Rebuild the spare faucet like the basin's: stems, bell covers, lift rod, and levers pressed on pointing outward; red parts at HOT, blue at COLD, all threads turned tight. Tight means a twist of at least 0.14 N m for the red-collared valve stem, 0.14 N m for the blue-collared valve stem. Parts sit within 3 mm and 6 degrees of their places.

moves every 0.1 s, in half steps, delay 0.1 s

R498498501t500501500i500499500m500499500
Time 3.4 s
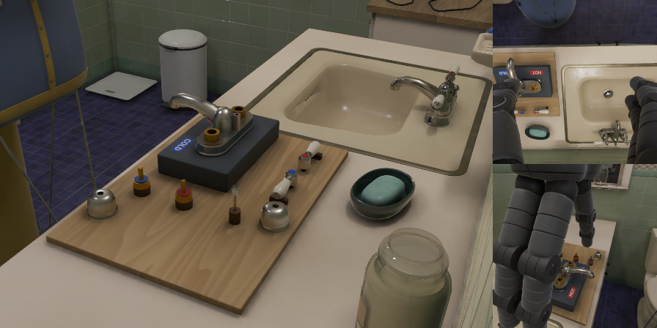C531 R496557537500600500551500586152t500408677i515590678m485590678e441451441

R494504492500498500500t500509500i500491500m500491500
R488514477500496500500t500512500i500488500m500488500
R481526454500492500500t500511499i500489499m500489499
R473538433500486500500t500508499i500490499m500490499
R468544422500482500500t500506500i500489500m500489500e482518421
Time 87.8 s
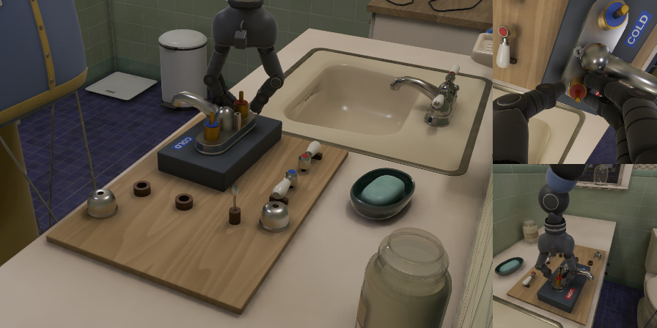C531 R501609490500600500401500516025t500475677i515523678m485523678e444470412

Rt500505500i500495500
Rt500502500i500499500m500496500
Rt500505498i500496498m500497499
Rt500515493i500488495m500490496
R500498503500506500500t500525488i500481492m500483493
R500498503500534500500t500520492i500485495m500486495
R498498501500564500500
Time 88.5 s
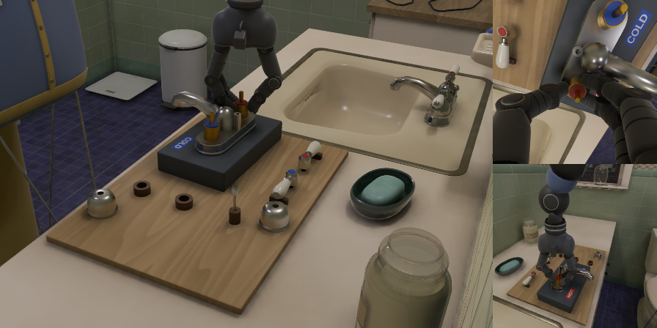C531 R501609490500600500402500518015t500481676i515518677m485519677e444470411

R497498502500576500500t500519491i500484494m500486495e505522484
R497498502500580500500t500522490i500483493m500483494
R497498502498578501500t500525488i500481492m500481492
R497498502500574500500t500526487m500480492e508522487
R500498503500548500500i500484493m500478491
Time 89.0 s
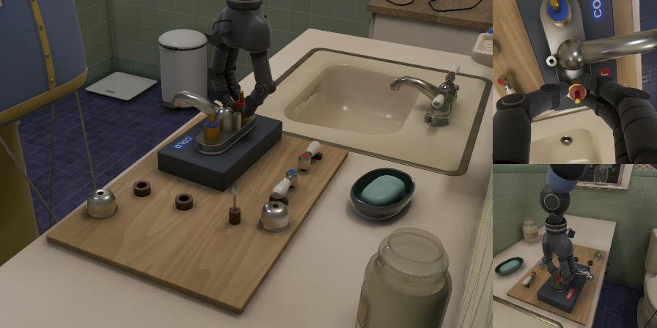C531 R501609490500600500435500576013t500481676i515514677m485520677e445476407

R501498504i500486494
hold
hold
Rt500513494i500494497m500488496
Rt500499500i500499500m500499500
Rt500499500i500501500m500501500
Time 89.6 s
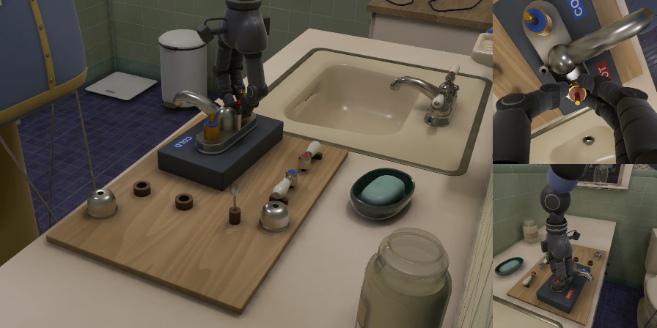C531 R501609490500600500452500588014t500481676i515513677m485522678e446477406

Rt500498500i500503500m500502500
Rt500497500i500504500m500504500
Rt500492500i500513500m500508500
Rt500483500i500524501m500515500
Rt500486500i500522501m500511500
Ri500511501m500506500
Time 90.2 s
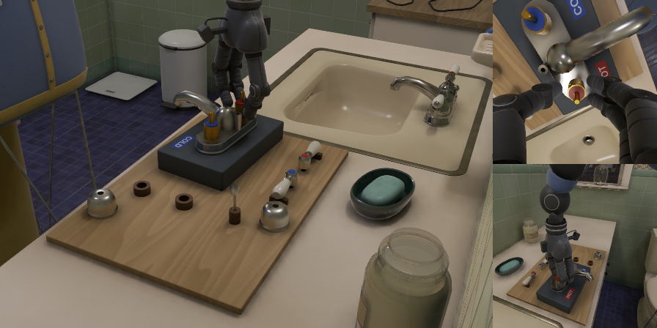C531 R501609490500600500452500588043t500467676i515531677m485533678e446477406

hold
R500486503i500499500
R500464503
R500440497500498500500
R502424486500494500500
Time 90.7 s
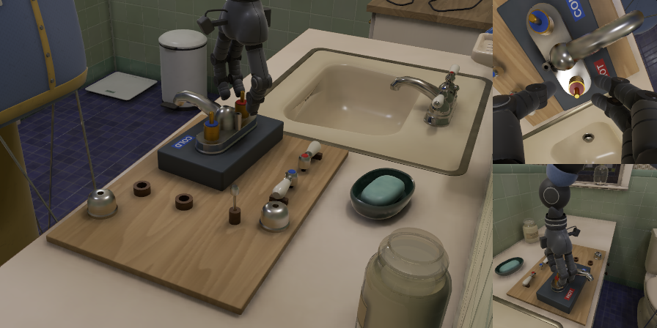C531 R501604490500600500452500588052t500462676i515537678m485536678e444475406

R507436465500490500500e459464485
R515470439500490500500
R521502420498488501500
R521526410498486501500
R520536409500486500500e481524457
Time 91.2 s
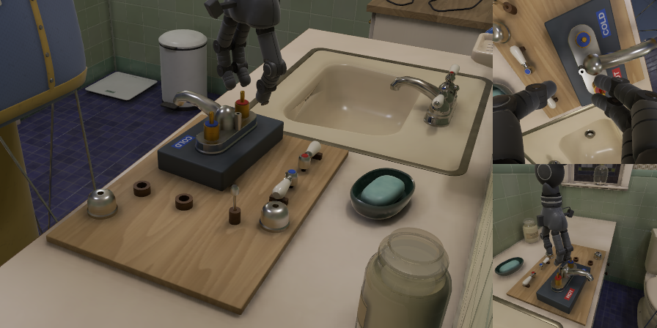C531 R505595474500600500443500582052t500462676i515537678m485536678e434469399

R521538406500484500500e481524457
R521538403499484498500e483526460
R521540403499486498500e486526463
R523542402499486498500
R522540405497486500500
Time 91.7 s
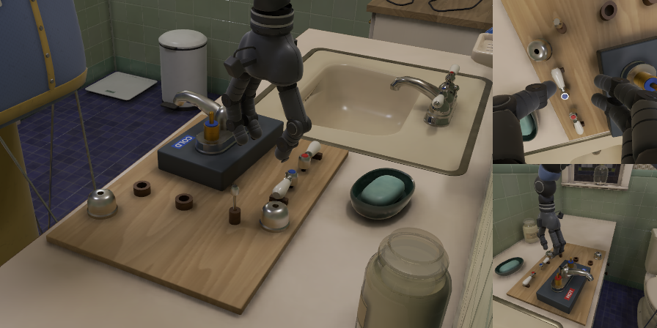C531 R511607446499600501432499573052t500462676i515537678m485536678e429475388

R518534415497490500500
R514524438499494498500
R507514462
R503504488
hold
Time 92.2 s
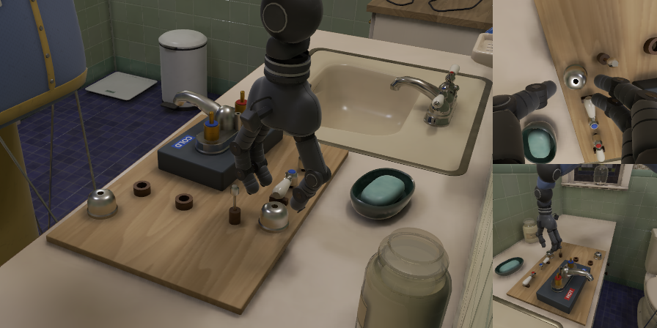C531 R515614428500600501427499568052t500462676i515537678m485536678e426481380

hold
hold
R498482501500516500500e498496501
R497466500500534500500e490492497
R489464495500552500500e482500486
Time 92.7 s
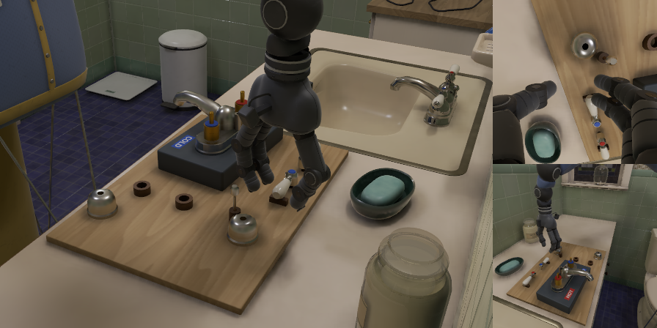C531 R515612428500600501433499574052t500462676i515537678m485537678e426481381

R479476491498564501500e480510475
R473498487500570500500e482524469
R474520484500570500500e484534465
R476528488501558502500
R481524491501542502500
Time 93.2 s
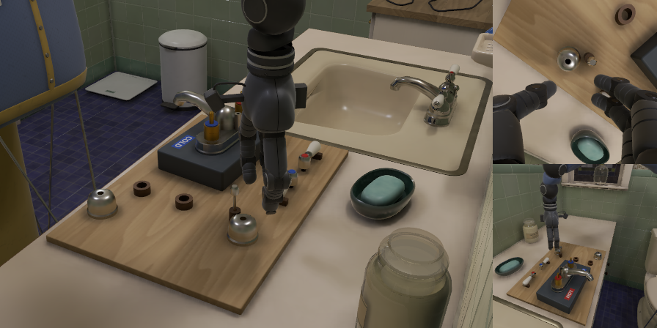C531 R509611424501600501488499599052t500462676i515537678m485536678e420484374

R488514497498522501500
hold
hold
hold
R498480501500514500500
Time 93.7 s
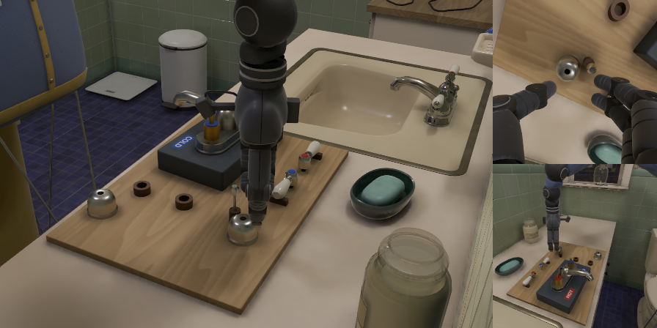C531 R507614423500600501502499600052t500462676i515537678m485537678e419487371

R498462501500534500500
R494454499500552500500e482492493
R488460497500566500500e479496488
R480492493500572500500e485518479
R479528491500570500500e493538473
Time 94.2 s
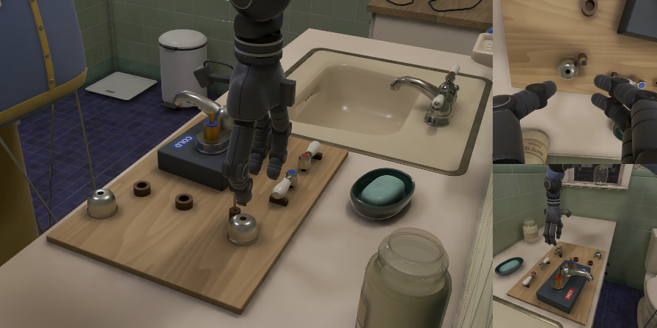C531 R505605422501600501546499589052t500462676i515537678m485537678e415485369

R481544491500558500500e498542477
R486536495500540500500
R492518499500520500500
R497502502500506500500
hold
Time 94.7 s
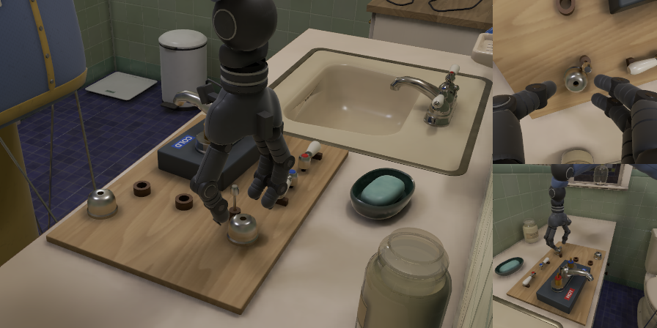C531 R501614420501600501577499564052t500462676i515537678m485536678e413493364

hold
R501512502
R501526502
R501536502
R501536502
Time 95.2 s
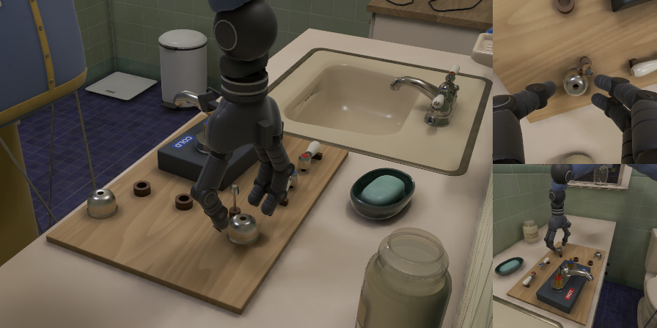C531 R502618420501600501577499564052t500462676i515537678m485537678e414495364

R500530503
R498522504e507512500
R498510501
R498500501
hold
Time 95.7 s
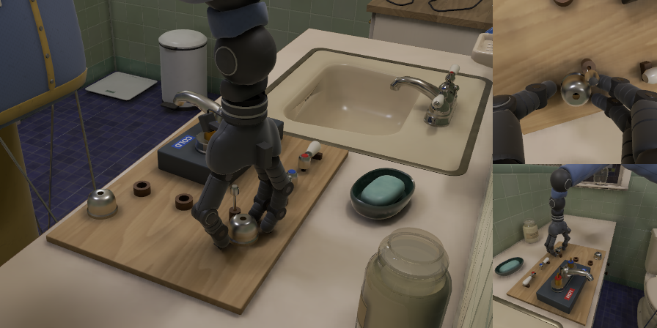C531 R502625420501600500577499564052t500462676i515537678m485537678e416499363

hold
Rt500503500i500496500m500496500
Rt500504500i500495500m500495500
hold
Rt500504500i500495500m500495500
Rt500504500i500496500m500495500
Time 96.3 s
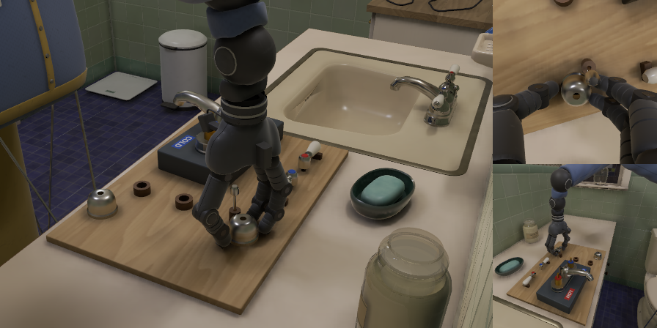C531 R502625420501600501577499564044t500465676i515532678m485532678e416499363

Rt500504500i500496500m500495500
Rt500504500i500496500m500499500
Rt500501500i500499500m500499500
R500498503t500505499i500496499m500495499
Rt500509497i500493498m500492498
Rt500507498i500494498m500494498
Rt500508498m500493498
hold
Ri500494499
hold
R500494503
R500474503
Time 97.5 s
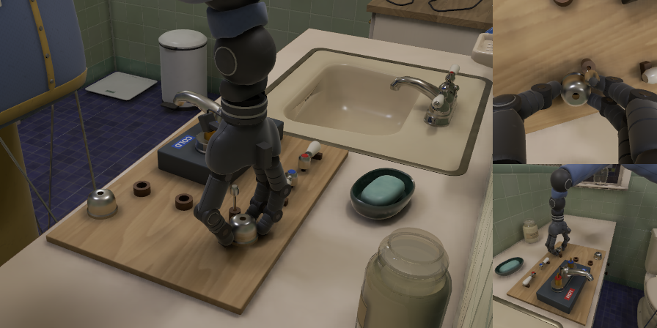C531 R502625420501600501577499564036t500469676i515528678m485528678e416499363

R500454503
R500446503
R500450503
R500468503t500510497i500493498m500492498
Rt500511497i500492498m500491498
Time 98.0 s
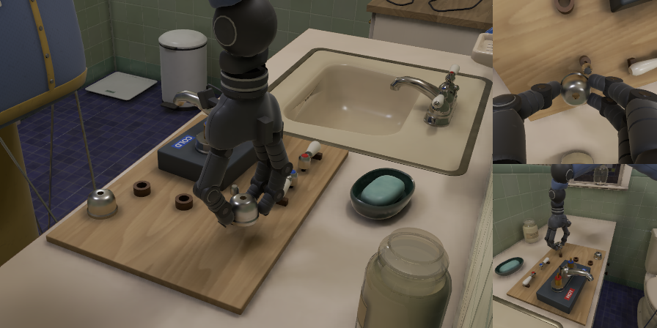C531 R502615420501600501577499564036t500469676i515528678m485528678e413494364

R500498503i500491498
Rt500511497
R500492503
R500474503500494500500e496484505
R499454506500488500500e493470510
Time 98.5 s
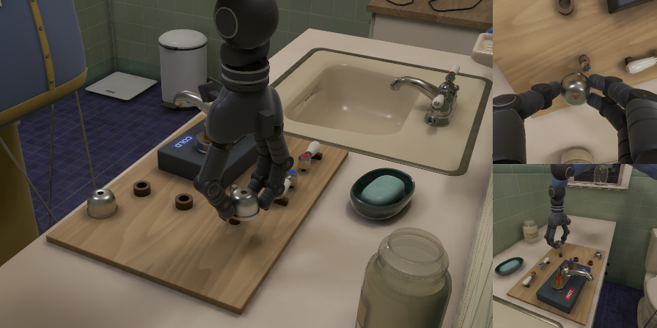C531 R502613420501600501577499564036t500469676i515528678m485528678e413493364

R499434513498480501500
R499424526500470503500
R500428544500464500500
R498444561500462500500e511462532
R498464576500458503500e525468538
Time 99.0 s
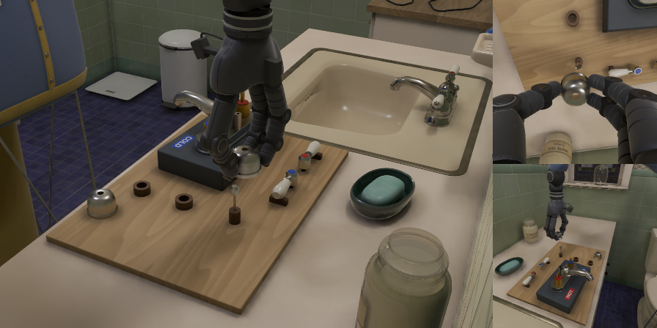C531 R502597426501600501560499580036t500469676i515528678m485528678e411482369

R501480586500454503500e535476541
R501492596501448502500e541482542
R498498603503444500500e545486544
R496500607503442500500e546488550
R497500608501440502500e550488555
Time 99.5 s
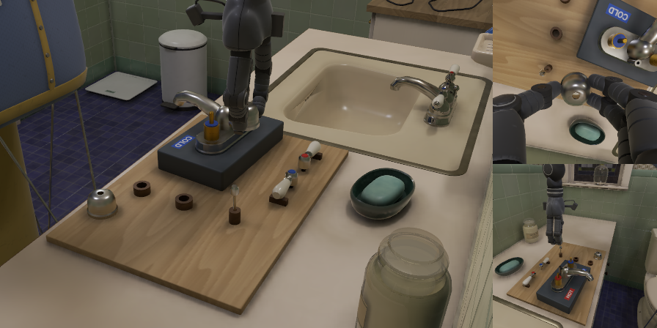C531 R501592450499600501517500599036t500469676i515528678m485528678e421474382

R497498608501442502500e550490558
R498498610503448500500e547490557
R497500608503454500500e546492560
R497500601503460500500e545496559
R498510576503472500500e535504541
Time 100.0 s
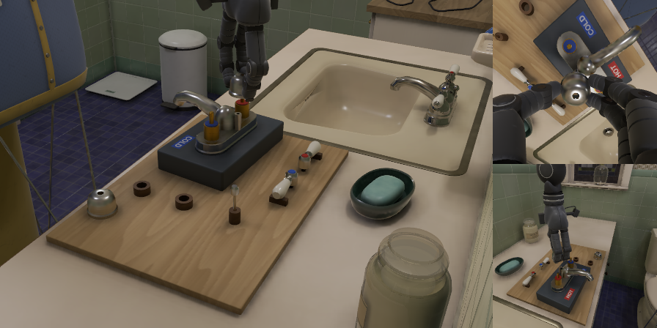C531 R501593479497600500465499593036t500469676i515528678m485528678e435470400

R499520546503482500500
R499514518
hold
hold
hold
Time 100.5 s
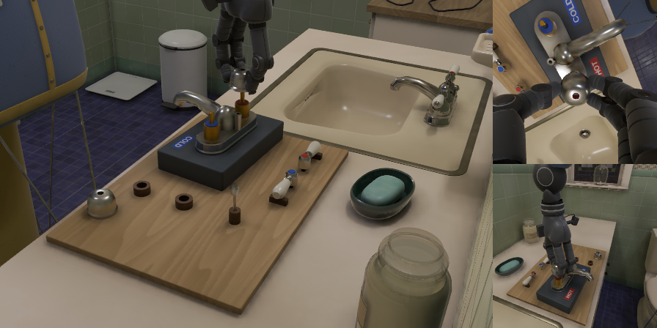C531 R501596490497600501451497587036t500469676i515528678m485528678e441471407

R502512506
R502526506
R501536504
R500540503498500501500
R498536501
